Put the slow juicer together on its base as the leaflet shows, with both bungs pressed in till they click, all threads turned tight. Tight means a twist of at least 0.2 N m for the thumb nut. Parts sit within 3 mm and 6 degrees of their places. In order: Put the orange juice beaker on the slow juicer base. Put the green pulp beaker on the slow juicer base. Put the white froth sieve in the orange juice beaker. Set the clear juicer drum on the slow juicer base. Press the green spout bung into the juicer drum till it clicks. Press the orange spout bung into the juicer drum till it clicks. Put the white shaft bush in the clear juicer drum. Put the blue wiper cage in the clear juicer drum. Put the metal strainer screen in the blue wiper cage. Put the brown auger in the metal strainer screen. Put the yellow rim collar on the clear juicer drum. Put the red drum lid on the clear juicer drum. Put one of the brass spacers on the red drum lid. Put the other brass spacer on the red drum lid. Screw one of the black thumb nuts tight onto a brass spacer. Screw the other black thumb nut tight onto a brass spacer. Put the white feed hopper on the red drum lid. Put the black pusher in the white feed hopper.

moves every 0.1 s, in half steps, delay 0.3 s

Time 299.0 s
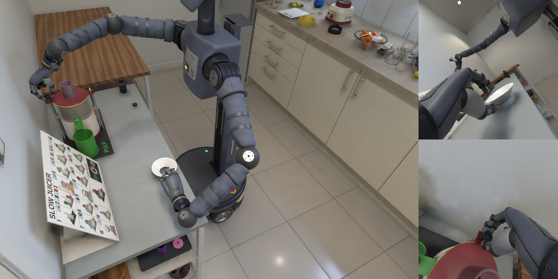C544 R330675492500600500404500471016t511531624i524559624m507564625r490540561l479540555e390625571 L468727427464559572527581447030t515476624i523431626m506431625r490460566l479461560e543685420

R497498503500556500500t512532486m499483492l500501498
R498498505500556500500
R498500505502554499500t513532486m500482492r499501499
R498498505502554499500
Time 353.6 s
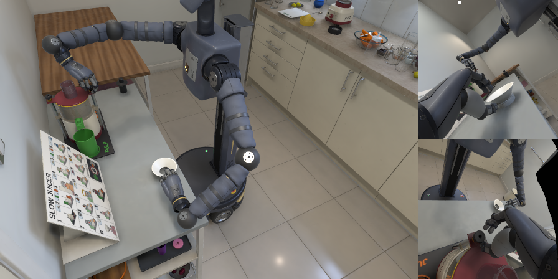C544 R372674512499600500595501469031t507521624i523567625m507567625r491540566l479539559e388635584 L468727427464559572527581448030t515476624i523431626m506431625r490460566l479461560e543685420

R471498430t500501500
R498502438
R527504476i499495499
R537502528
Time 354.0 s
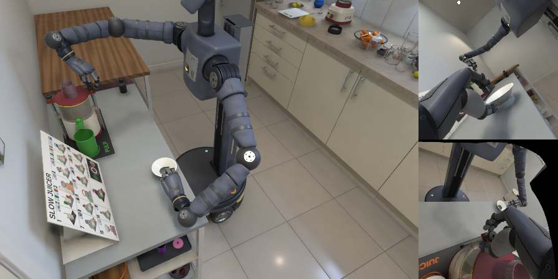C544 R368674514500600500595500469030t516526625i524569626m507573626r491540566l479539559e389634576 L468727427464559572526581447030t515476624i523431626m506431625r490460566l479461560e544685420

R528498562e497500581
R499500561
R476500531t508507499
R463500474
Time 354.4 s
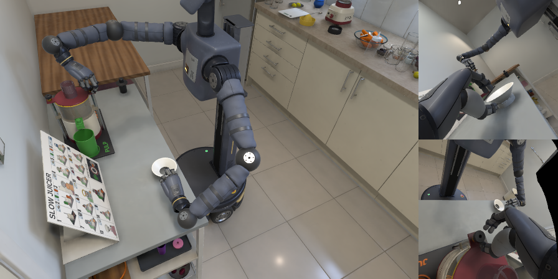C544 R372674512499600500595501469031t508521625i523567625m507567625r491540566l479539559e388635584 L468727427464559572527581448030t515476624i523431626m506431625r490460566l479461560e544686420

R469502431t500501500
R498502438
R527502476
R537500528e493500557
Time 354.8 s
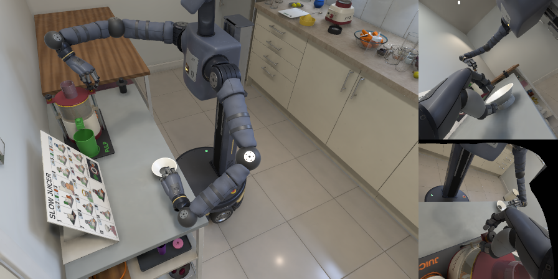C544 R368674514501600500595500469029t516527624i524569626m507572626r491540566l479539559e389635576 L468727427464559572526581447030t515476624i523431626m506431625r490460566l479461560e544686420

R529498564e494498580
R499500561e500500558
R478500535499498498500t509507499e500502515
R482498492500486500500
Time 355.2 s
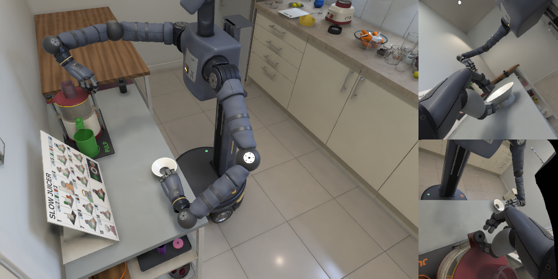C544 R372674512500600500595501469031t507521625i524567625m507567625r491540566l479539559e388635584 L468727427464559572527581448030t515476624i523431626m506431625r490460566l479461560e543685420

R498502464502474499500t501500500
R502504469502480499500
R501500487500492500500
Rt499500500
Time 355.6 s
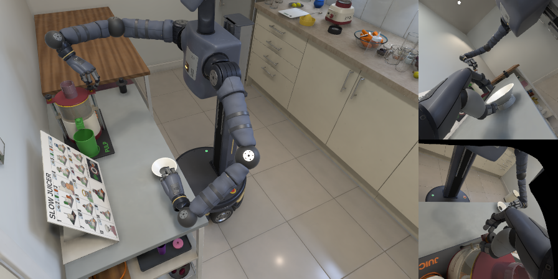C544 R370674517500600500597500476026t516527624i524567625m507568625r491540566l479539559e388635580 L468727427464559572526581447030t515476624i523431626m506431625r490460566l479461560e542685420

hold
hold
hold
hold
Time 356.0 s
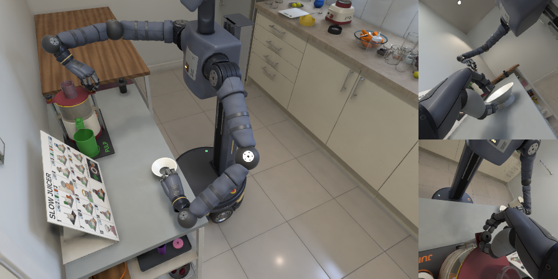C544 R370674514500600500598500482027t515526624i524567625m507567625r491540566l479539559e389635577 L468727427464559572527581447030t515476624i523431626m506431625r490460566l479461560e542685420

R502500499
hold
hold
hold
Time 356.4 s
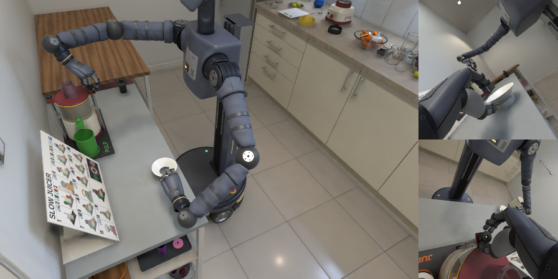C544 R370674514500600500598500482027t515526624i524567625m507567625r491540566l479539559e389635577 L468727427464559572527581447030t515476624i523431626m506431625r490460566l479461560e542685420

R482500482500508500500
R469498467500514500500t500501500
R494498470501518502500i500499500
R526500489501518502500
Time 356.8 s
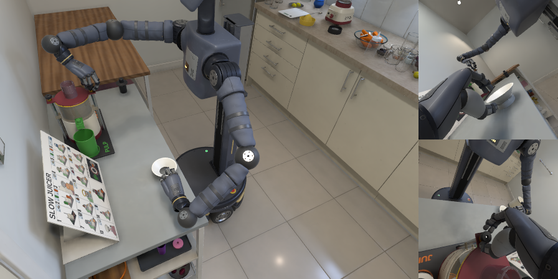C544 R369674512500600500598500480028t515526624i524568625m507567625r491540566l479539559e389635575 L468727427464559572527581447030t515476624i523431626m506431625r490460566l479461560e542685420

R539500532
R529500564
R498500559t504502500e499498555
R474500532t508507499
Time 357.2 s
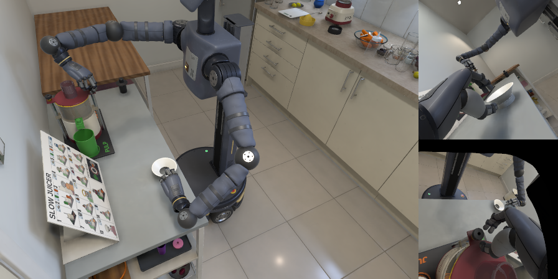C544 R372674510500600501595501469029t511524624i524567625m507567625r491540566l479539559e388635579 L468727427464559572527581448030t515476624i523431626m506431625r490460566l479461560e542685420

R464498476t502503500
R472502432t500501500
R498502438
R526502474
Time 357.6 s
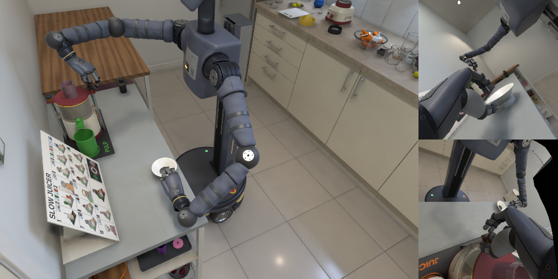C544 R368674517500600500595500470029t516526624i524567625m508573626r491540566l479539559e388635582 L468727427464559572526581447030t515476624i523431626m506431625r490460566l479461560e542685420

R537502528
R529498564498502501500e496504584
R499498561t504501500e498498559
R474500532t509507500e501496513
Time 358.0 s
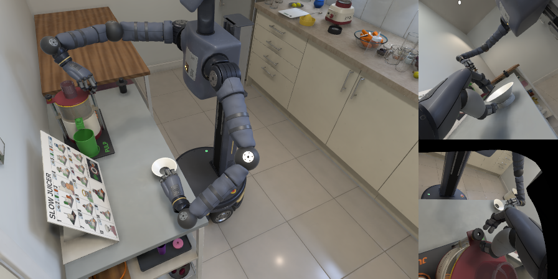C544 R372675510500600501595500470028t511525624i524568625m507567625r491540566l479539559e388636579 L468728427464559572527581448030t515476624i523431626m506431625r490460566l479461560e542685420

R463500474t503503500
R471500430t500501500
R498502438
R527502476
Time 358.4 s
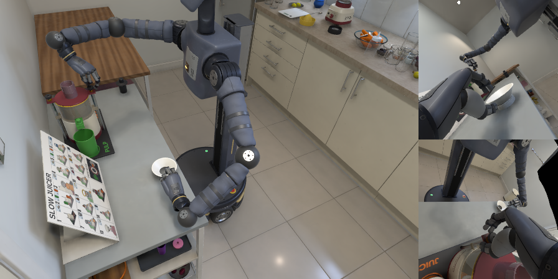C544 R368674517500600500595500469029t516526625i524567625m508573626r491540566l479539559e388635582 L468727427464559572527581447030t515476624i523431626m506431625r490460566l479461560e543685420

R536500530
R529498564
R498500559e499498556
R474500530t508507499
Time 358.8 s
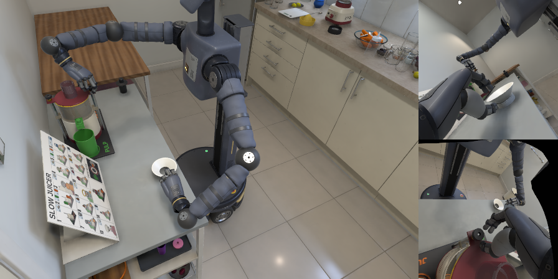C544 R372675510500600500595500469028t511525624i524568625m507567625r491540566l479539559e388636580 L468727427464559572527581448030t515476624i523431626m506431625r490460566l479461560e543685420

R463498474
R472502432t501501500
R498502438t499499500
R526502474
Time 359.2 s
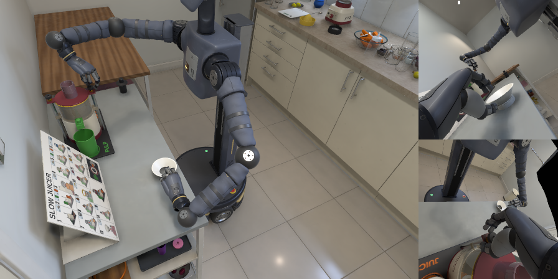C544 R368674516500600500595500469029t516527624i524567625m508573626r491540566l479539559e388635582 L468727427464559572526581447030t515476624i523431626m506431625r490460566l479461560e543685420

R537500528
R529498564e493502578
R499498561e499500556
R474500532t510507500e500496511
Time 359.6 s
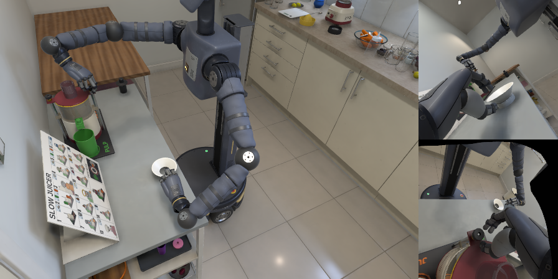C544 R372675510500600500595500469028t511525624i524568625m507567625r491540566l479539559e388636580 L468728426464559572527581448030t515476624i523431626m506431625r490460566l479461560e543685420

R463500474t503503500
R471498430
R499502435
R527502471m499496499
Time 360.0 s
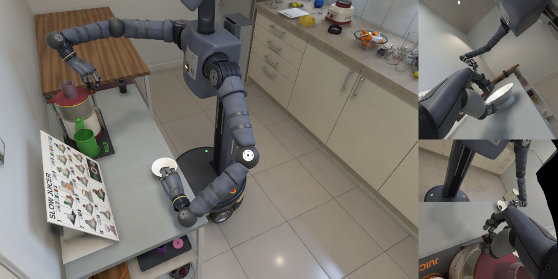C544 R368674517500600500595500469030t516526624i524567625m508574627r491540566l479539559e388635582 L468727427464559572526581447030t515476624i523431626m506431625r490460566l479461560e542684420

R536502529
R527498565
R499498561e499496555
R475500534t511507500m500501500
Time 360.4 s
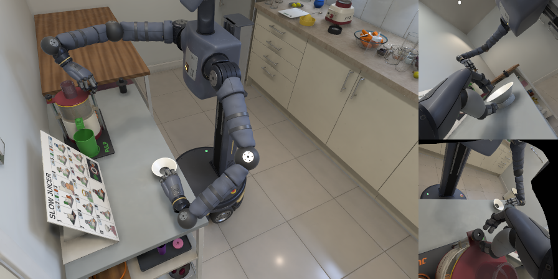C544 R372675510500600500595500469028t510525624i524568625m506567625r491540566l479539559e388636580 L468728426464559572527581448030t515476624i523431626m506431625r490460566l479461560e542685420

R464498476
R472500432t500501500
R497502436m499494499
R526502474
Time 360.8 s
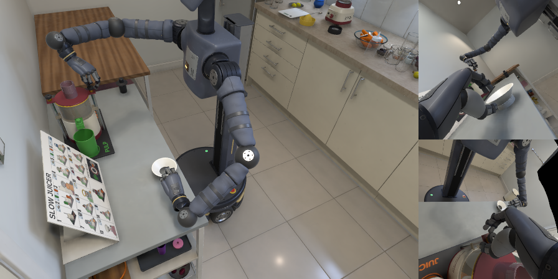C544 R369675517500600500595500469029t516526624i524567625m507573626r491540566l479539559e388635582 L468727427464559572526581447030t515476624i523431626m506431625r490460566l479461560e542685420

R537500528
R529498564
R499498561t505501500e499500556
R474498537t515506501e498492512
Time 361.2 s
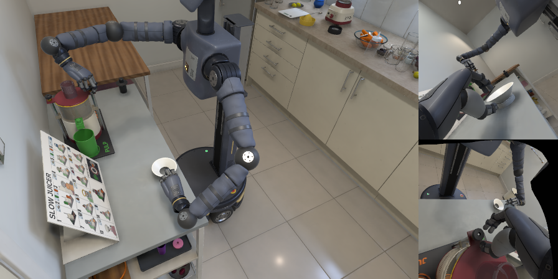C544 R372675510500600500595500469028t510525624i524568625m506567625r491540566l479539559e388636580 L468728426464559572527581448030t515476624i523431626m506431625r490460566l479461560e542685420

R466498480 Le500500500
R472502432t501501500
R497502434e505494438
R526500470m499496499e498492501
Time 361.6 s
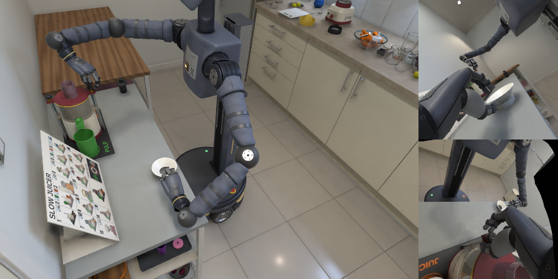C544 R369674517500600500595500469029t516526625i524567625m508573627r491540566l479539559e388636582 L468727427464559572526581447030t515476624i523431626m506431625r490460566l479461560e542684421

R537500528m500499500
R527498567
R498500564
R478500537502498499500t513507500
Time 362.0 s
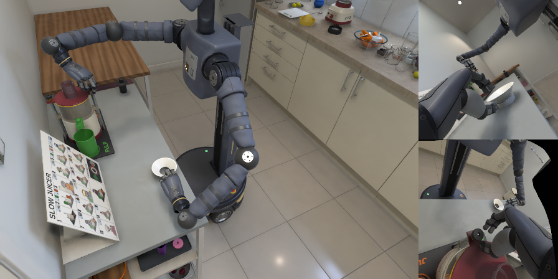C544 R372675510500600500595500469028t510525624i524568625m506567625r491540566l479539559e388635580 L468727426464559572527581448030t515476624i523431626m506431625r490460566l479461560e542684421

R482498494500484500500t504503500
R498500464500472500500t501501500
R504500468500480500500t499500500
R502500488
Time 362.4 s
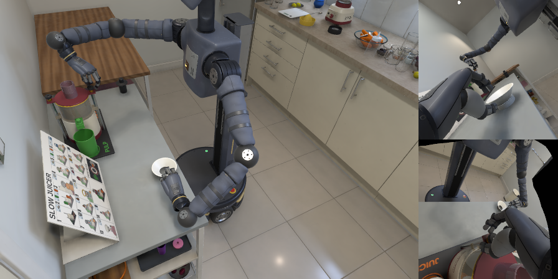C544 R370675518500600500596500474027t516526624i524567625m507568626r491540566l479539559e388636584 L468727427464559572527581447030t515476624i523431626m506431625r490460566l479461560e542684421

hold
hold
hold
hold
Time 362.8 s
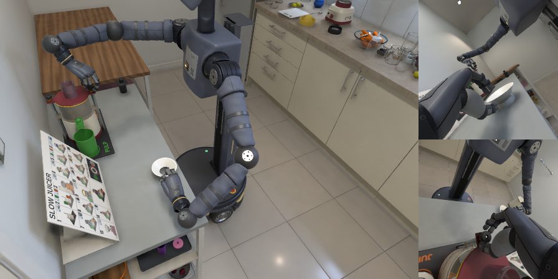C544 R370675514500600500598500482027t515526624i524567625m506567626r491540566l479539559e388636578 L468727427464559572527581447030t515476624i523431626m506431625r490460566l479461560e542684421

Rt500505500i500495500m500494500
Rt500501500
Ri500495500m500494500
Ri500495500m500499500
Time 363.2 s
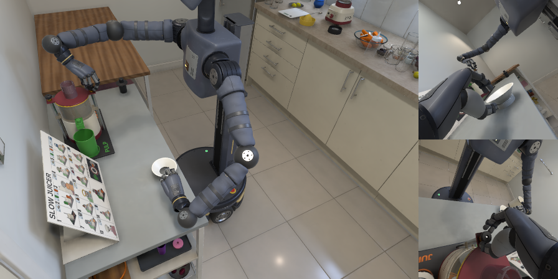C544 R370675514500600500598500482025t515526624i524567625m506566626r491540566l479539559e388636578 L468727427464559572527581447030t515476624i523431626m506431625r490460566l479461560e542684421

Ri500495500
Ri500495500m500500499
Rt500507498i499497499m500495498
Rt501520495i498492497m499489496r499500498l500500498
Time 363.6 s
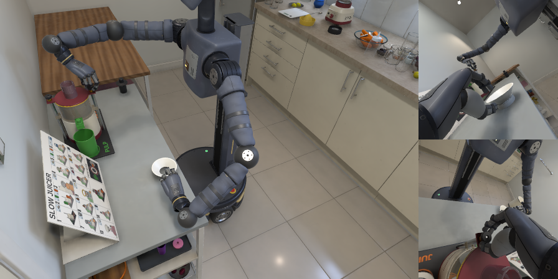C544 R370675514500600500598500482021t515526625i524561626m507563626r491540566l479539559e388636578 L468727427464559572527581447030t515476624i523431626m506431625r490460566l479461560e542684421

Rt503530489i497486494m499484493r499500497
Rt503533487i497484493m499484492l500500497
R500500500500512500500i497484493m499483492r500500497
R500500500500534500500r500500497l501501498
R500500500500548500500l501501498
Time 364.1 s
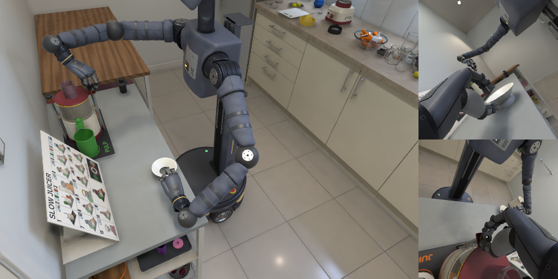C544 R370675514500600500598500482017t516529624i524559625m507562625r490540563l479540557e388636578 L468727427464559572527581447030t515476624i523431626m506431625r490460566l479461560e542684421

R501500497500552500500r500500497l501501498
R501500497500554500500e499498556
R498500496500556500500t509532487i498487495m499481491r500501497l500500498
R498500496500556500500
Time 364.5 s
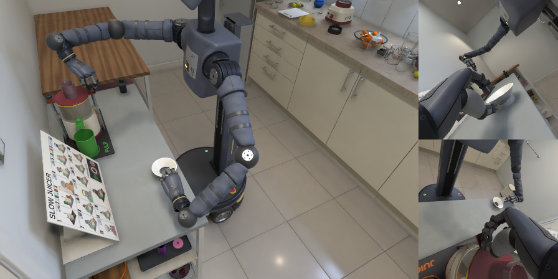C544 R371675514500600500588501453016t511529624i523557625m507562626r490540560l479541555e388637587 L468727427464559572527581447030t515476624i523431626m506431625r490460566l479461560e542684421

R498500496498554501500t511532487r500501498l500500498
R499500498498554501500
R499500498500554500500
R499500498500554500500t512532487m496480491r500501499l500501499e509490544
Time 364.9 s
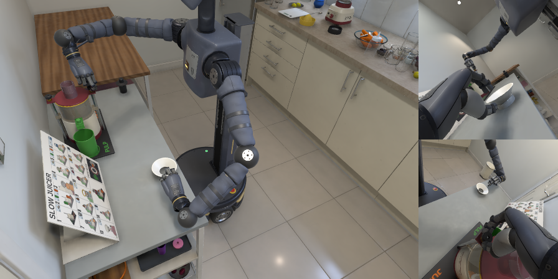C544 R371675514500600501562501422016t510529624i524556625m509563626r490541558l478541553e389637599 L468727427464559572527581447030t515476624i523431626m506431625r490460566l479461560e542684421

R499500498500556500500
R499500498498544501500t514533486
hold
R497500499500506500500
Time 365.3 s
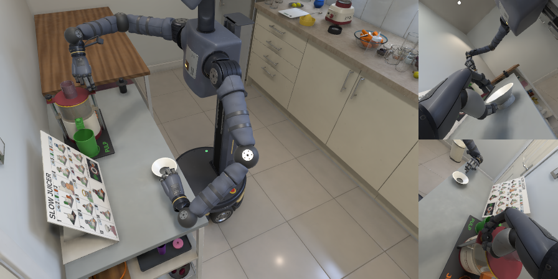C544 R371675513500600501526501404016t510529624i524556625m507563626r490542557l478542551e391636608 L468727427464559572527581447030t515476624i523431626m506431625r490460566l479461560e541684421

hold
Rt514533486r499501499
R497500499500494500500t508517495i498494498m499489496r500501500
R497500499502480499500t499500500i500499500m500499500r500499500
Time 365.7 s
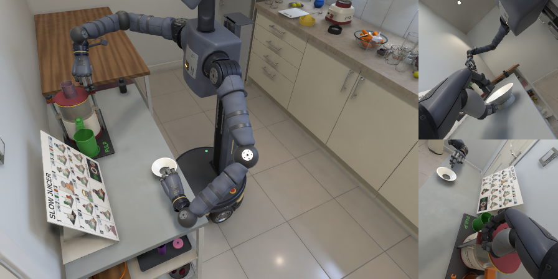C544 R371675513500600500518500402016t511529624i524556625m506563626r490542556l478542551e392636610 L468727427464559572527581447030t515476624i523431626m506431625r490460566l479461560e541684421

R496500502502472499500t499499500i500501500m500501500r500499500
R496500502500468500500t499498500i500502500m500503500
R496500502500456500500t500497499i500503499m500504499e490502465
R496500502500434500500t501494499i500509499m500507499r500500502l500499501
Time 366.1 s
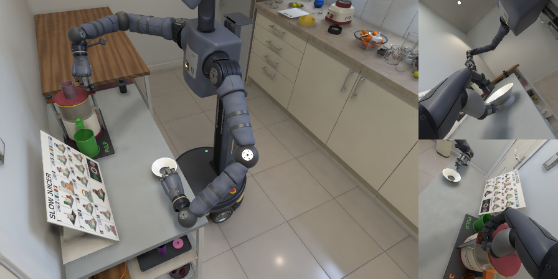C544 R371675513500600500530500405020t511527624i524558625m506564626r490542556l478542551e391636607 L468727427464559572527581447030t515476624i523431626m506431625r490460566l479461560e541684421

R498500501502418499500t502496500i500510500m500505500r500499504l501497503
R500500500502412499500t503499501i499510500l501498505
R500500500500412500500i499504501r500499506l500499503e494490412
R500498500500414500500i499500500m500499499l500500502
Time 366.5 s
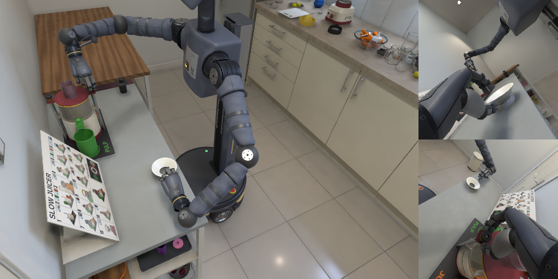C544 R370675514500600500569500427032t512522624i524567625m506570625r490541558l478540552e389638596 L468727427464559572527581447030t515476624i523431626m506431625r490460566l479461560e542684421

R501498502502434499500t501501500i500498500r500500504l500500502
R502500499502468499500r500500502
Rr500500502
Rl500500502
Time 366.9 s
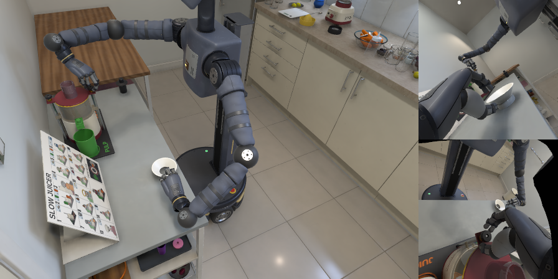C544 R370675514500600500598500479032t514523625i523571625m506570625r490540564l478539556e388636578 L468727427464559572527581447030t515476624i523431626m506431625r490460566l479461560e541684421

R501498502500500500500
R501498502t500505500i500495500m500496500l501500502
R500500504
R500500504t500505500i500495500m500496500
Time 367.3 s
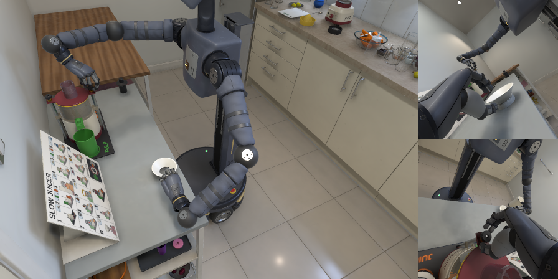C544 R370675514500600500598500482032t515524624i524570625m506570625r490540566l478539558e389636577 L468727427464559572527581447030t515476624i523431626m506431625r490460566l479461560e541684421

Rt500505500i500495500m500496500
R501500502500512500500t501500500i500495500m500496500
R502500499500534500500i500495500m500501500
R500500500500548500500i500495500e496502549
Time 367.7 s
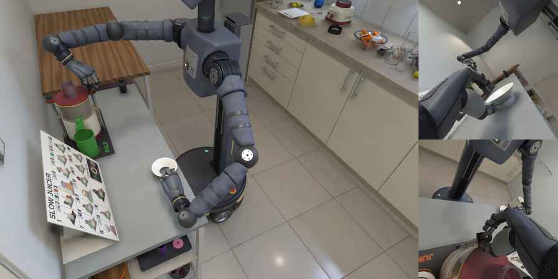C544 R370674514500600500598500482022t514528625i524564625m506566625r490540566l479539559e388636578 L468727427464559572527581447030t515476624i523431626m506431625r490460566l479461560e541684421

R501500502500554500500t501509498i499498499m500497499
R500500500500554500500t501518495i498493497m500491497r500500497l500500498
R499500498500554500500t502526491i498490495m500487495
R499500498498554501500i498490496m499486495r500500497l501500497
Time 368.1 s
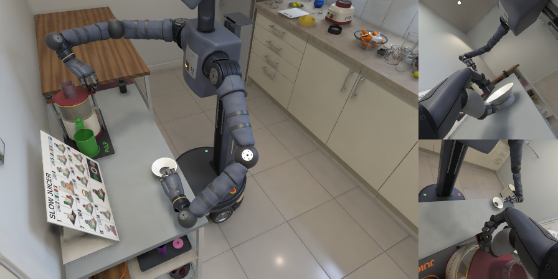C544 R370674514500600501588500452020t515528624i524560626m506566625r490540566l479539559e388637587 L468727427464559572527581447030t515476624i523431626m506431625r490460566l479461560e541684421

R499498498498554501500t506527490i498490496m499484494r500500497e506496556
R498498496498554501500t508530488i498489496m498482492r500500497l501501498
R498498494500554500500t510531487m499481491r500500497l500500498
R495498493500554500500m498479491r500500497l500500498
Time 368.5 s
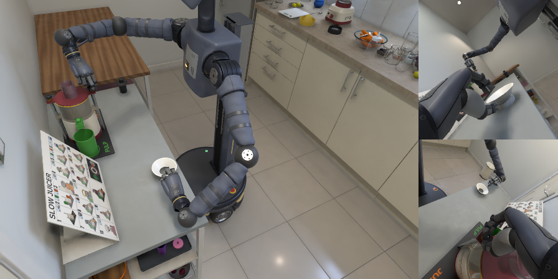C544 R371675515500600501562500422017t511531624i524557624m507567626r490540562l479539556e389637599 L468727427464559572526581447030t515476624i523431626m506431625r490460566l479461560e542684421

R493498494498556501500l500500498e510486539
R493498494499544503500r500501497l500501498e509486531
R491498495499522503500e503490512 Le502502499
hold
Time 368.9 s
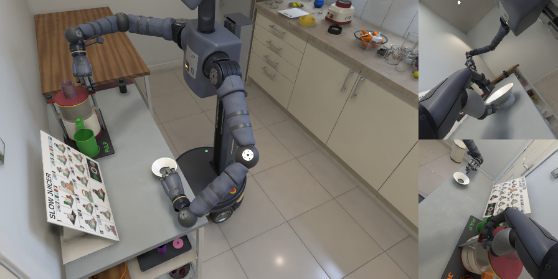C544 R371675514501600501527500404012t512533623i524554623m506566625r490540559l479540554e391636609 L468727427464559572527581447030t515476624i523431626m506431625r490460566l479461560e541684421

Ri498494498r499501499l500501499
hold
R497502499500500500500t510530487m500479490r500501499l500501499
hold
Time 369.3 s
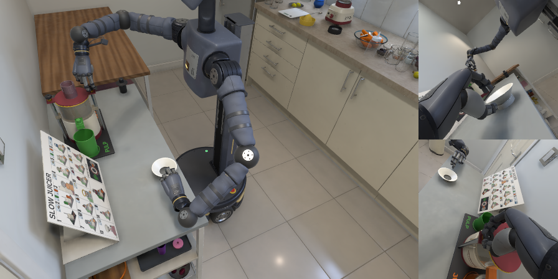C544 R372675514501600500518500402012t512533623i524554623m505566626r490541557l479541552e392635610 L468727427464559572526581447030t515476624i523431626m506431625r490460566l479461560e542684421

hold
Rr499501499
R500500500500500500500
hold
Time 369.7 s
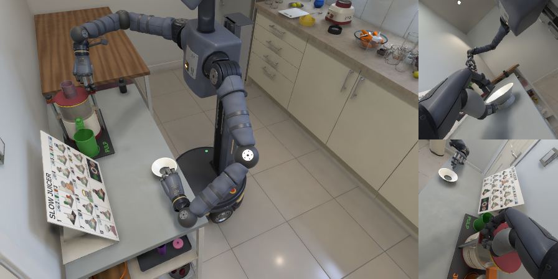C544 R372675514501600500518500402012t512533623i523554624m505566625r490542556l478542551e392635611 L468727427464559572527581447030t515476624i523431626m506431625r490460566l479461560e542684421

hold
hold
R495500498501490502500t508521492i499496498m500484493
R490498496501476502500t502506499i500499500m500495499
R488498496501470502500t499499500i500501500m500501500
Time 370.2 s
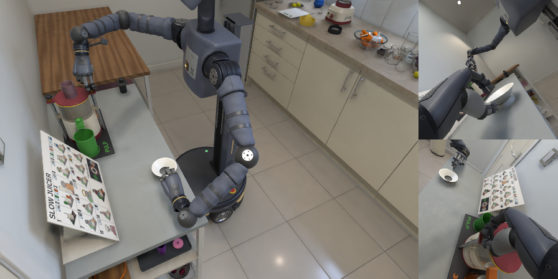C544 R372675514501600500519500402012t512533623i523554624m505566626r489542556l478542551e392635611 L468727427464559572527581447030t515476624i523431626m506431625r490460566l479461560e542684421

R488498498500466500500t498498500i500502500m500503500
R491500499500446500500t498497499i499502499m500504499
R491500499498426501500t498495500i500504500m500504500r500500501e486504434
R493500499500416500500t500493500i500510500m500506500r501498503l500500503e486496419
